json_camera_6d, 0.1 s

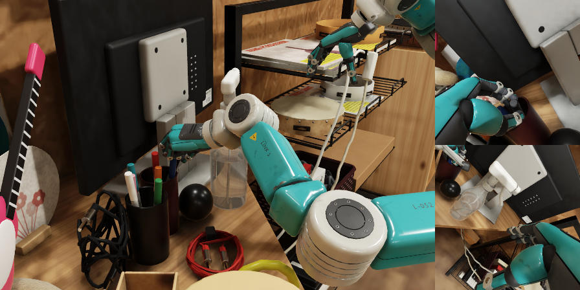R 191 -115 703, 1 91 41, -80 -24 55, 63, tips 10 -8 81, 14 69 82, 3 70 83, -8 70 80, -19 69 68. L -65 18 690, -29 62 73, 93 38 5, 11, tips 10 -21 82, 16 -41 83, 4 -41 82, -7 -26 44, -14 -26 39. Camera 435, 0 -91 -41
{"right": {"position": [0.191, -0.115, 0.703], "rotation": [-0.598, 0.333, -0.729, -0.802, -0.241, 0.547], "gripper": 0.063, "thumb": [0.010, -0.008, 0.081], "index": [0.014, 0.069, 0.082], "middle": [0.003, 0.070, 0.083], "ring": [-0.008, 0.070, 0.080], "little": [-0.019, 0.069, 0.068]}, "left": {"position": [-0.065, 0.018, 0.690], "rotation": [0.243, -0.686, 0.686, 0.925, 0.376, 0.049], "gripper": 0.011, "thumb": [0.010, -0.021, 0.082], "index": [0.016, -0.041, 0.083], "middle": [0.004, -0.041, 0.082], "ring": [-0.007, -0.026, 0.044], "little": [-0.014, -0.026, 0.039]}}

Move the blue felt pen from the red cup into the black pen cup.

{"right": {"position": [0.191, -0.115, 0.702], "rotation": [-0.598, 0.332, -0.730, -0.802, -0.242, 0.546], "gripper": 0.063, "thumb": [0.010, -0.008, 0.081], "index": [0.014, 0.069, 0.082], "middle": [0.003, 0.070, 0.083], "ring": [-0.008, 0.070, 0.080], "little": [-0.019, 0.069, 0.068]}, "left": {"position": [-0.065, 0.018, 0.690], "rotation": [0.243, -0.685, 0.686, 0.925, 0.376, 0.048], "gripper": 0.003, "thumb": [0.010, -0.025, 0.082], "index": [0.016, -0.036, 0.083], "middle": [0.004, -0.037, 0.082], "ring": [-0.007, -0.026, 0.044], "little": [-0.015, -0.026, 0.038]}}
